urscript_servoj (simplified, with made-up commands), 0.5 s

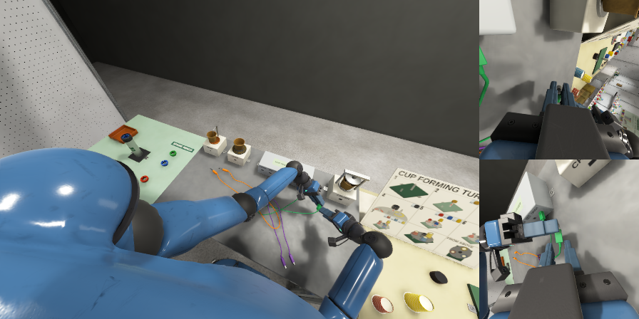R joints 18 -6 115 39 -82 5, 498 -207 107, 56 47 -68, -13 -76 -63, 23. L joints -25 36 50 50 -76 6, 554 -187 84, -14 -76 -64, -12 -63 77, 12. Torso joints 745. Base. Camera 99 31 815, 57 26 -78, 41 -91 0
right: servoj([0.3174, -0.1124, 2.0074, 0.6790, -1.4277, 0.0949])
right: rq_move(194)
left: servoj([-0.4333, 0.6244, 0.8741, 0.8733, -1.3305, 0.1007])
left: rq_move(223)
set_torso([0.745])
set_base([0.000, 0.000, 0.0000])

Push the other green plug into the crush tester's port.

right: servoj([0.2603, -0.0819, 1.9002, 0.6754, -1.3307, 0.0916])
left: servoj([-0.4333, 0.6235, 0.8763, 0.8731, -1.3309, 0.1018])
left: rq_move(255)
set_base([0.000, 0.000, 0.0001])
